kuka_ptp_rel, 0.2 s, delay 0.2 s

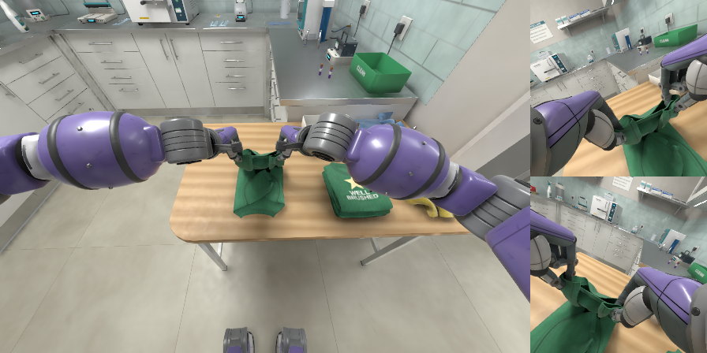R joints 81 40 -67 117 30 -71 71, 530 -45 941, 12 25 -96, 99 8 15, 0, tips 16 41 123, 16 57 124, 7 45 63, -10 43 56. L joints 101 48 -91 121 32 -64 90, 526 75 942, 14 -24 -96, -99 1 -15, 0, tips 15 -39 124, 16 -56 125, 6 -45 65, -10 -42 57. Torso joints 436. Base. Head 0 52. Camera 160 0 1312, 62 0 -78, 0 -100 0

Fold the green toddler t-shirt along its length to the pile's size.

R: PTP_REL {A1 -3.01, A2 1.28, A3 -0.65, A4 3.50, A5 -6.30, A6 0.23, A7 2.47}
L: PTP_REL {A1 -2.77, A2 1.01, A3 -0.46, A4 3.23, A5 -6.90, A6 -1.45, A7 2.79}
